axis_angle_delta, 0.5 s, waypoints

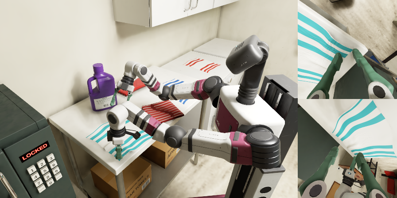R 572 -246 143, 42 46 -79, -91 26 -33, 50. L 571 -20 38, 7 0 -100, -7 100 -1, 30. Camera 472 628 727, -6 -84 -54, -100 8 -2

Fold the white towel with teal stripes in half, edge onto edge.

right position: 0.0 0.0 0.0; gripper: 5.1
left position: 0.5 -0.3 -2.1; rotation: -0.08 -0.14 -0.99 1.7
